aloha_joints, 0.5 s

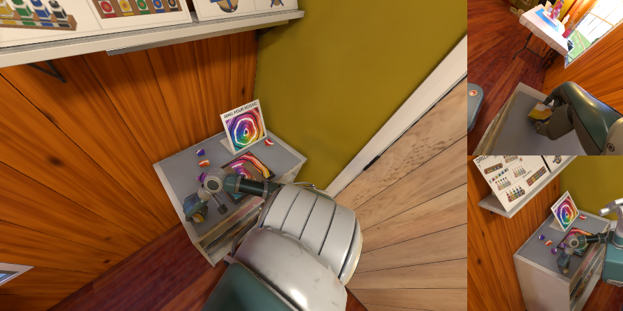R joints -11 41 -11 116 62 -65 -44, 363 -162 889, 1 2 -100, 44 90 2, 24, tips 15 19 124, 15 72 125, 6 44 74, -10 40 66, -22 39 59. Torso joints 839. Base. Head -53 49. Camera 98 -67 1557, 40 -52 -76, -80 -60 0
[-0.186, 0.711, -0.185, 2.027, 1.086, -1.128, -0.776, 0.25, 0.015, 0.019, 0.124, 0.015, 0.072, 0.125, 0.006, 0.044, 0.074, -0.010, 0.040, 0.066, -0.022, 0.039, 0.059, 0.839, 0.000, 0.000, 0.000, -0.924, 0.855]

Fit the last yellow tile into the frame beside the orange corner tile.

[-0.215, 0.737, -0.136, 2.098, 1.082, -1.144, -0.693, 0.07, 0.016, 0.029, 0.123, 0.016, 0.063, 0.123, 0.006, 0.044, 0.069, -0.010, 0.041, 0.060, -0.021, 0.040, 0.055, 0.839, 0.000, 0.000, 0.000, -0.923, 0.853]
